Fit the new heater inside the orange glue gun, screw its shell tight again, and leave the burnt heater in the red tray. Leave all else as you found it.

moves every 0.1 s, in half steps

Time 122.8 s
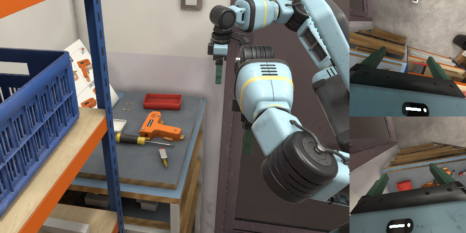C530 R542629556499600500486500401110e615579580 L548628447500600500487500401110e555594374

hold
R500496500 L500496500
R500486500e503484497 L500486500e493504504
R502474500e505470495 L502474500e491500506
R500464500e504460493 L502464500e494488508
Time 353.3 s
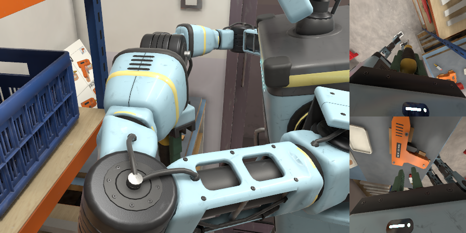C530 R486645525495597478598509518020e562597563 L499607396503600499439503579029e490568322

R488516567532548486500
R489514554526540489500
R491510539521530493500
R495506522512516497500
hold
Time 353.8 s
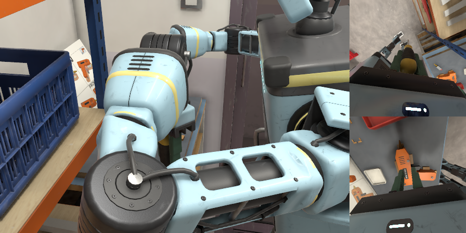C530 R484648538500600499599500486020e557598562 L499607396503600499439503579029e490568322

hold
hold
hold
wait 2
R505524503500502500500
R508548506500504500500
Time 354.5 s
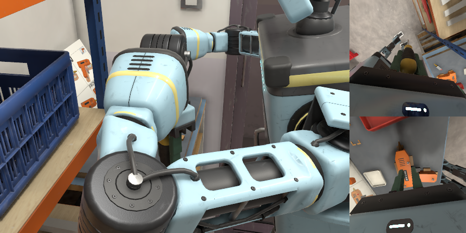C530 R484651539500600500599500485020e558598562 L499607396503600499439503579029e490568322

R508552506500504500500
R505546505500504500500
R504536501
R502528500
R500516500
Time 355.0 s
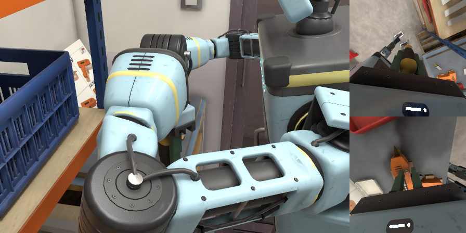C530 R485662540500600500598500482020e559602562 L499607396503600499439503579029e490568322

hold
hold
R500500500500500500496
hold
R500500500500500500496
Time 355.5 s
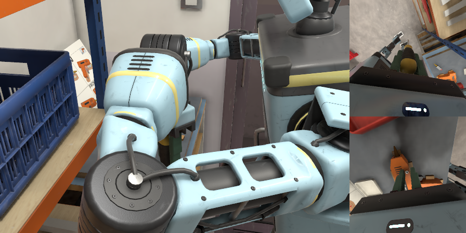C530 R485662540500600500598500482016e559602562 L499607396503600499439503579029e490568322

hold
R500500500500500500497
hold
R504500499500500500497
hold
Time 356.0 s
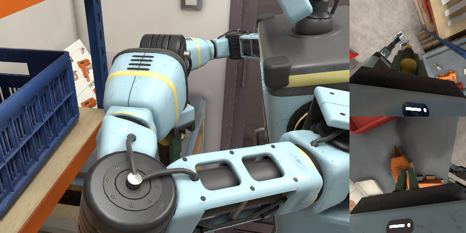C530 R485662540500600500598500482008e559602562 L499607396504600499439503579029e490568322

hold
R502498500
R502494500
R502492500
R502492501
hold
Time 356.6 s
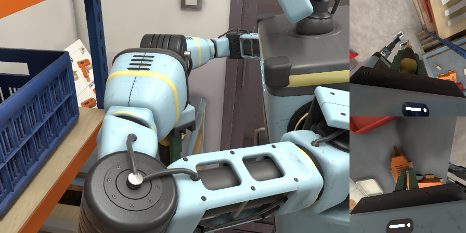C530 R485661540500600500598500482008e560601562 L499607396503600499439503579029e490568322

hold
hold
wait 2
R500490498
R500480498
R500476500
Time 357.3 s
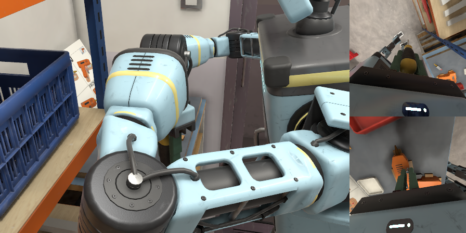C530 R485659540500600500598500482008e559601562 L499607396504600499439503579029e490568322

R498476500
R481480498
R456486496
R425494496e431510472
R398498494e406510455
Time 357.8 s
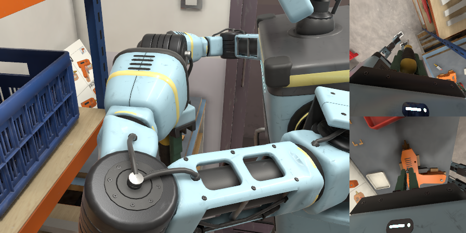C530 R476654539500600500598500482008e551601559 L499607396503600499439503579029e490568322

R385500491e395508442
R385504491
R408520494
R437534497
R469542499
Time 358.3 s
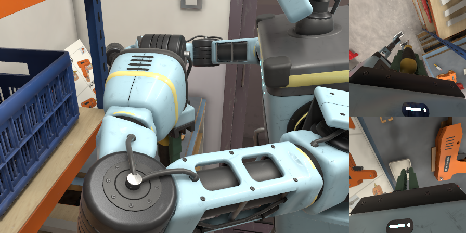C530 R450658537501600499598499482008e527603542 L499607396504600499439503579029e490568322

R490540500
R500524502
R500508500
hold
hold
hold
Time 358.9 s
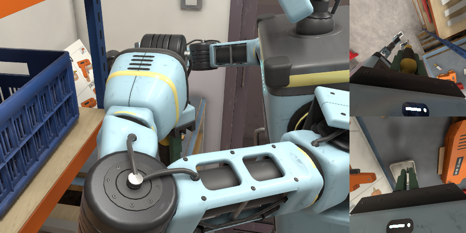C530 R449663537500600500598500482008e526605541 L499607396503600499439503579029e490568322

R500502500
R500506500
R500508500
R500506500
R500504500
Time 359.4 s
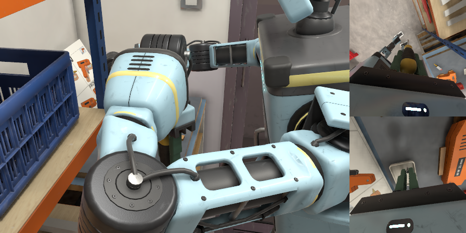C530 R449664537500600500598500482008e526605540 L499607396504600499439503579029e490568322

R500504500
R500504500
R500500500
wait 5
R500500502500500500512
hold
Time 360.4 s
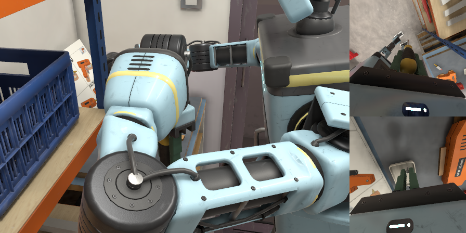C530 R449665537500600500598500482016e526606540 L499607396504600499439503579029e490568322

hold
hold
hold
R500494500
R500484500
R501472498
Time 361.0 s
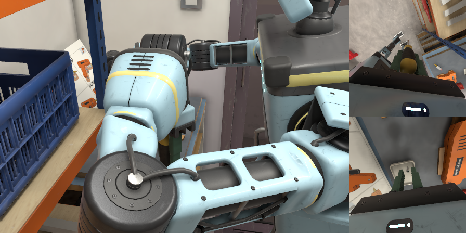C530 R449663537500600500598500482020e526605541 L499607396504600499439503579029e490568322

R507464494
R526470479
R550482461
R567492446
R574496441
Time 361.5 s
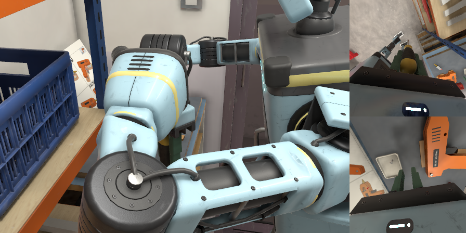C530 R458657530500600500598500482020e534605548 L499607396504600499439503579029e490569322

R570500441
R560500450
R545500464500502498500
R529500476
R516502488
